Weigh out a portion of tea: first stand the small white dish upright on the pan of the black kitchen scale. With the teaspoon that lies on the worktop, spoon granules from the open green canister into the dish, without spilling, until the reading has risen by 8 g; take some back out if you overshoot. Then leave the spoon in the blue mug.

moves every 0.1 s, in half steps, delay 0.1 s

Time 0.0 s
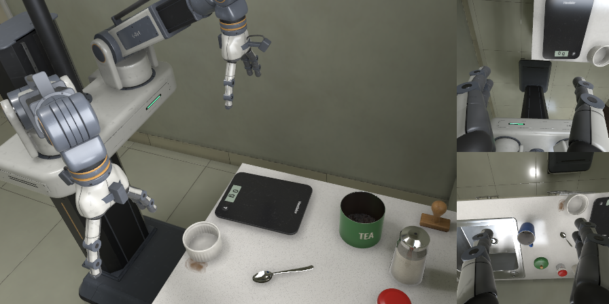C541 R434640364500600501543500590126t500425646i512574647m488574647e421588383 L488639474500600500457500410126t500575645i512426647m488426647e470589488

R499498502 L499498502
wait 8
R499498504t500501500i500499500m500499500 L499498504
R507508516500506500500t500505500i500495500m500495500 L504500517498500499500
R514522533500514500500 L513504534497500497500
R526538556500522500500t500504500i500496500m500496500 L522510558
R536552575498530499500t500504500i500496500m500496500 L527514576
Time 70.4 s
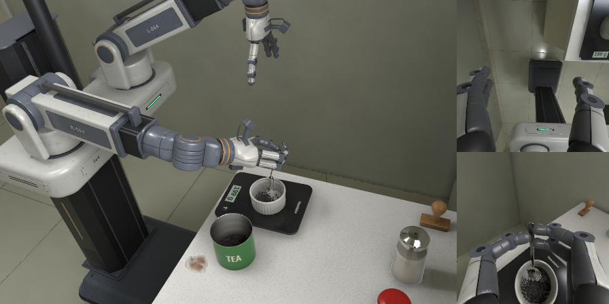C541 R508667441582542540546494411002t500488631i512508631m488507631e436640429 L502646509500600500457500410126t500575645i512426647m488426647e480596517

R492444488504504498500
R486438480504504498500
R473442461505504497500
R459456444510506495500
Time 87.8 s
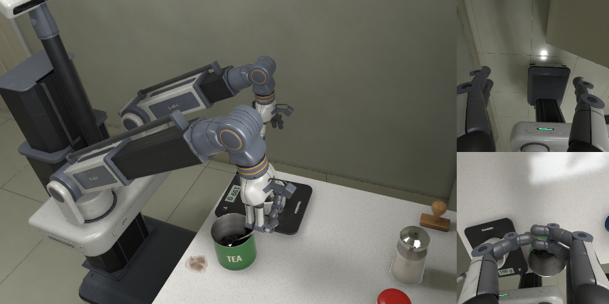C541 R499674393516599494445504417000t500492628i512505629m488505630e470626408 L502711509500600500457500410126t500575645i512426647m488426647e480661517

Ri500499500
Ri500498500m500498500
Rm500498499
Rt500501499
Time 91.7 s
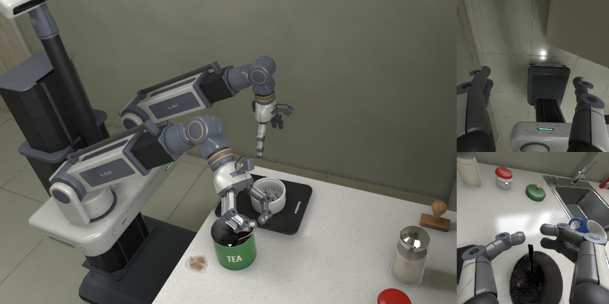C541 R491676392541554426433463436021t500480629i512518630m488518630e445654444 L502711509500600500457500410126t500575645i512426647m488426647e480661517

hold
R496502502496506502500
R496506505492512503500
R496510507487516502500
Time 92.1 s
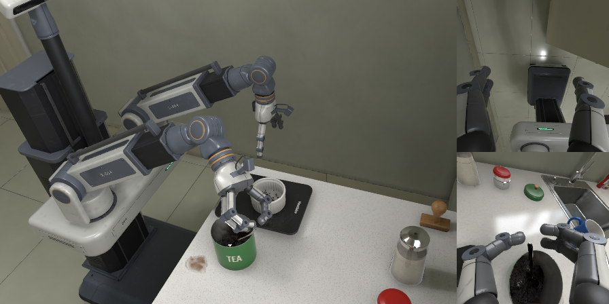C541 R491676392538552424431461439021t500480629i512518630m488518630e445654444 L502711509500600500457500410126t500575645i512426647m488426647e480661517

R495512506486518504500
R492514506489516504500
R490516505493512502500
R489516504
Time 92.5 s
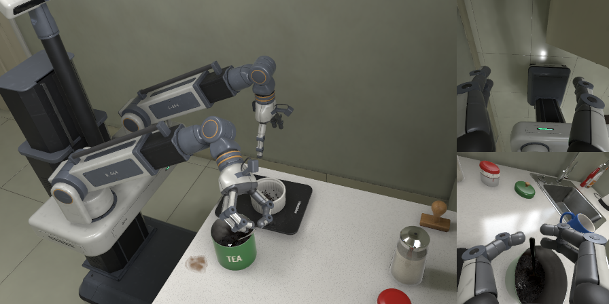C541 R489679393527546416426454451021t500480629i512518630m488518630e450660449 L502711509500600500457500410126t500575645i512426647m488426647e480661517

R489512501497502500500
R492506501
hold
hold
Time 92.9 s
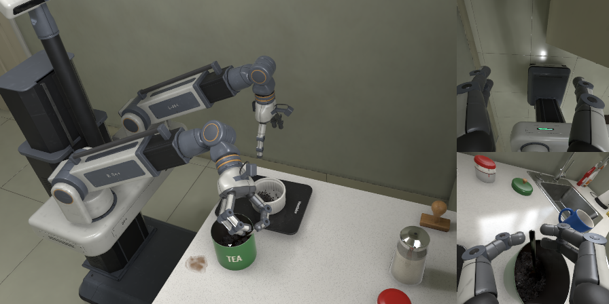C541 R488682393526545414425453453021t500480629i512518630m488518630e449663451 L502711509500600500457500410126t500575645i512426647m488426647e480661517

hold
hold
hold
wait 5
R497500500498500499500
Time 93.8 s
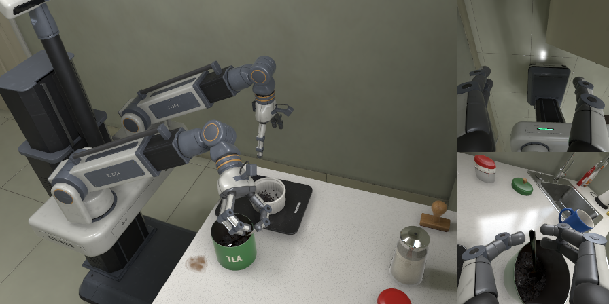C541 R488682393526545414425453453021t500480629i512518630m488518630e449663451 L502711509500600500457500410126t500575645i512426647m488426647e480661517

R496502499496500499500
R496504499496500499500
R494504500496500499500
R496502502
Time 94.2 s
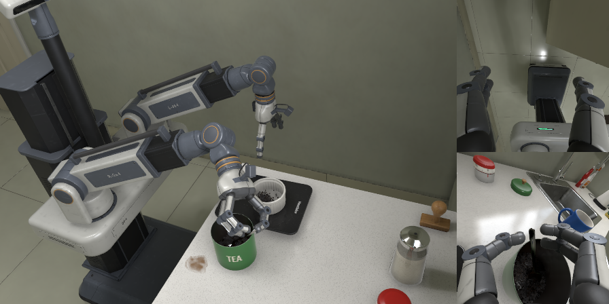C541 R487683393526543413425452454021t500480629i512518630m488518630e448665451 L502711509500600500457500410126t500575645i512426647m488426647e480661517

hold
hold
Rt500506500i500496500m500496500
Ri500495500m500495500
Rt500506500
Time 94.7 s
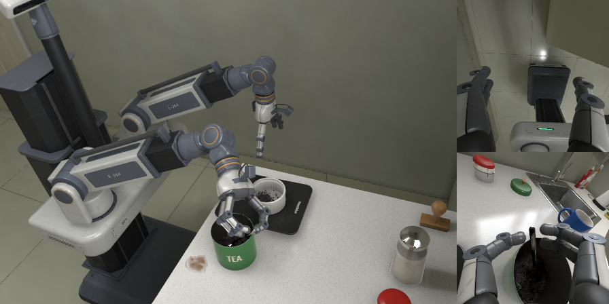C541 R487683393526542413425452454017t500483630i512517630m488517630e448666451 L502711509500600500457500410126t500575645i512426647m488426647e480661517

Ri500495500m500495500
Rt500503500i500495500m500495500
Ri500495500m500495500
Rt500503500i500495500m500495500
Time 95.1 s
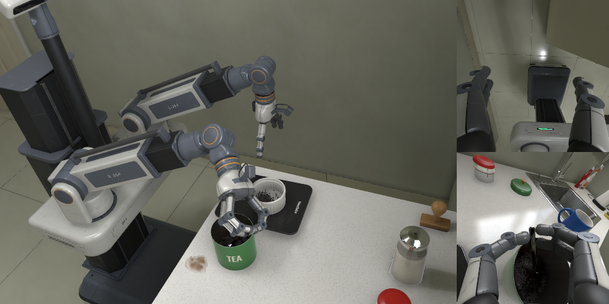C541 R487683393526542413425452454006t500488630i512511630m488511630e448666451 L502711509500600500457500410126t500575645i512426647m488426647e480661517

Rt500504500i500495500m500495500
Rt500499500i500499500m500495500
Rt500501498i500498498m500499498
Rt500502497i500497497m500498497
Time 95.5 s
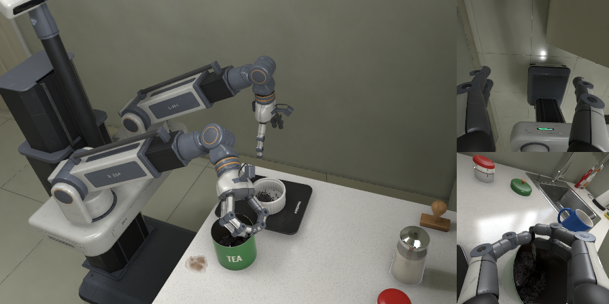C541 R487683393526542413425452454003t500489630i512509632m488508632e448666451 L502711509500600500457500410126t500575645i512426647m488426647e480661517

hold
Rt500504499m500497499
Rt500504499i500497499
hold
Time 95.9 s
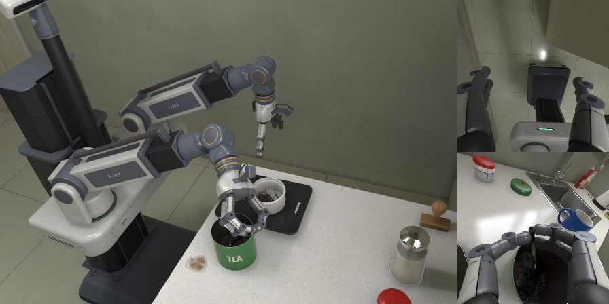C541 R487683393526542413425452454003t500489629i512509631m488508631e448666451 L502711509500600500457500410126t500575645i512426647m488426647e480661517

hold
hold
hold
hold
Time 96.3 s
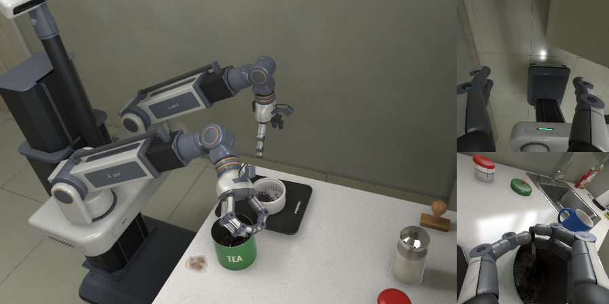C541 R487683393526542413425452454003t500489630i512509631m488508631e448666451 L502711509500600500457500410126t500575645i512426647m488426647e480661517

hold
R496490499498502496500
R494484498498504493500
R495482496501506490500
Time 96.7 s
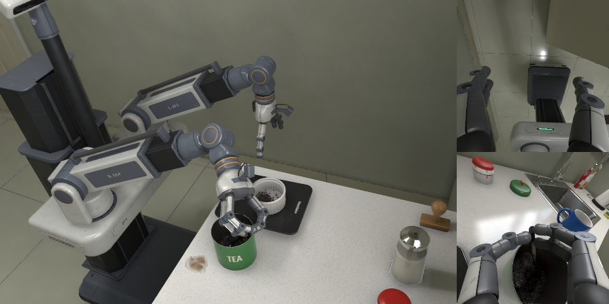C541 R487682393526541413424453455003t500489630i512509631m488508631e448666451 L502711509500600500457500410126t500575645i512426647m488426647e480661517

R495482493502508489500
R492486491503510490500
R490488487505512488500
R492490485506514487500
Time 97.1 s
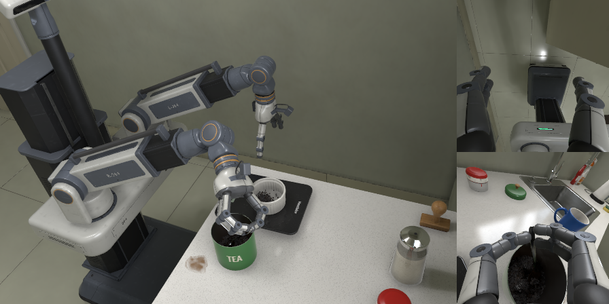C541 R486679391523541412418460460003t500489630i512509631m488508631e448664451 L502711509500600500457500410126t500575645i512426647m488426647e480661517

R492490488506514487500
R491490489503514487500
R489490491502514486500
R488492492502514486500
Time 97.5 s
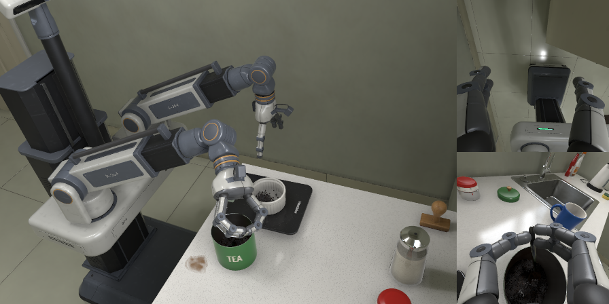C541 R484678388518542411410470468003t500489630i512509631m488508631e450661448 L502711509500600500457500410126t500575645i512426647m488426647e480661517

R488492492500514487500
R490492494500514487500
R491494495500514487500
R491496495499516489500
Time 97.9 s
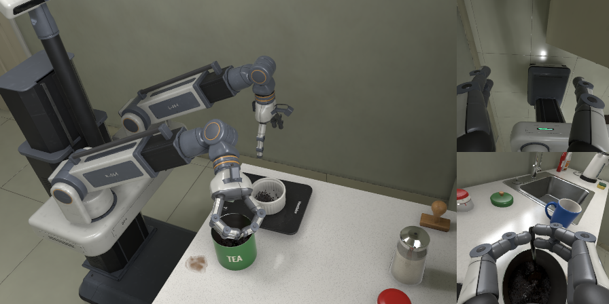C541 R482677386513541410405480477003t500489630i512509631m488508631e451661448 L502711509500600500457500410126t500575645i512426647m488426647e480661517

R490496497498516487500
R490496499498514487500
R490496499496514489500
R492498501496514489500
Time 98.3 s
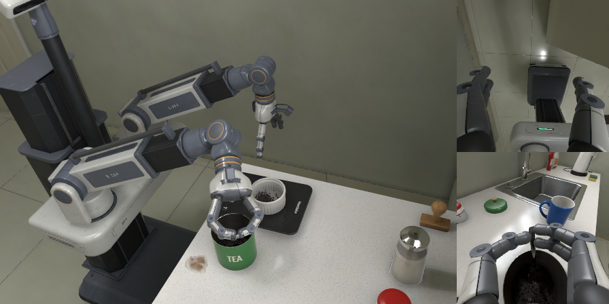C541 R480676386506538408401488488003t500489630i512509631m488508631e453661448 L502711509500600500457500410126t500575645i512426647m488426647e480661517

R493498502495512490500t500503499i500496498m500496497
R496498502497508495500
hold
hold
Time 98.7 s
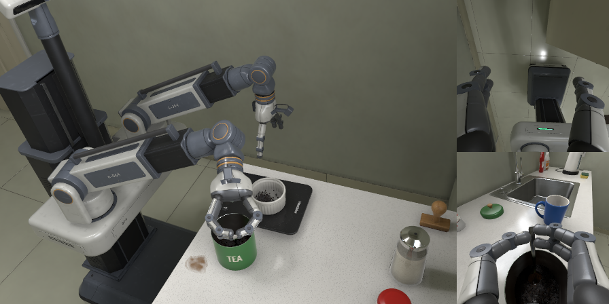C541 R479676386501536407400494496003t500488630i512508631m488508631e454663448 L502711509500600500457500410126t500575645i512426647m488426647e480661517

hold
hold
hold
hold
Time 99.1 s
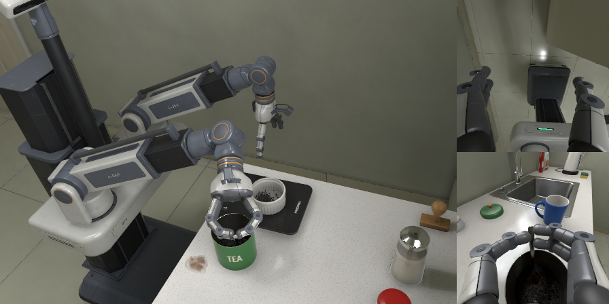C541 R479676386501536407400494496002t500488631i512508631m488508630e455663448 L502711509500600500457500410126t500575645i512426647m488426647e480661517

hold
hold
Rt500504497m500498499
R499498502500498500500
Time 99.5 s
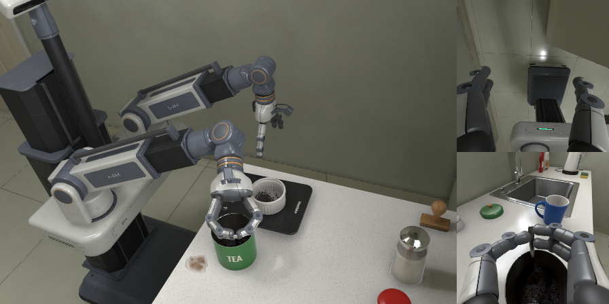C541 R479676386501536407400493496002t500488631i512508631m488508630e455663448 L502711509500600500457500410126t500575645i512426647m488426647e480661517

R497500500501494498500
R497502497504490495500
R495502496505486494500
R497504497504484495500
